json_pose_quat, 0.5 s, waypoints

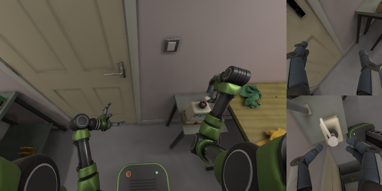R 504 -425 333, -6 1 -100, -98 20 6, 59, tips 0 -38 146, 12 38 146, -12 38 146. L 457 157 233, 73 -41 -54, -66 -62 -43, 126, tips 0 75 145, 12 -74 147, -12 -74 147. Base. Camera 105 -4 929, 57 -2 -82, -4 -100 0
{"right": {"position": [0.504, -0.425, 0.333], "rotation": [0.021, 0.634, -0.773, -0.021], "gripper": 0.059, "thumb": [0.000, -0.038, 0.146], "index": [0.012, 0.038, 0.146], "middle": [-0.012, 0.038, 0.146]}, "left": {"position": [0.457, 0.157, 0.233], "rotation": [0.005, -0.762, 0.438, -0.477], "gripper": 0.126, "thumb": [0.000, 0.075, 0.145], "index": [0.012, -0.074, 0.147], "middle": [-0.012, -0.074, 0.147]}, "base": [0.000, 0.000, 0.000]}

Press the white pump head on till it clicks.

{"right": {"position": [0.456, -0.402, 0.360], "rotation": [-0.061, 0.626, -0.766, 0.136], "gripper": 0.060, "thumb": [0.000, -0.038, 0.145], "index": [0.012, 0.039, 0.147]}, "left": {"position": [0.457, 0.158, 0.233]}}
